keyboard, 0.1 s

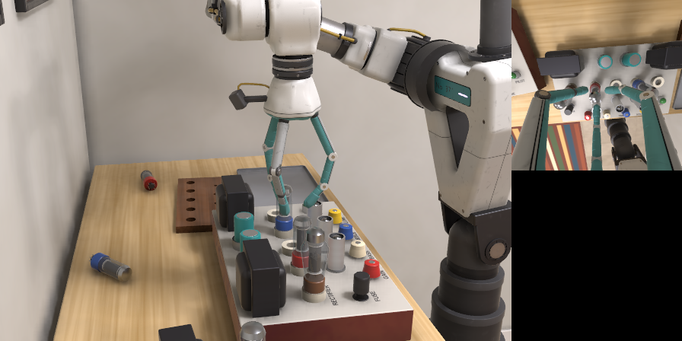R 55 379 897, 1 100 2, 42 -3 91, 39, tips 0 -26 199, 22 13 199, -22 13 199. Base. Camera 570, 0 34 94, 100 1 0

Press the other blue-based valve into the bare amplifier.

> a26 f5 w5 k1 q6 z3
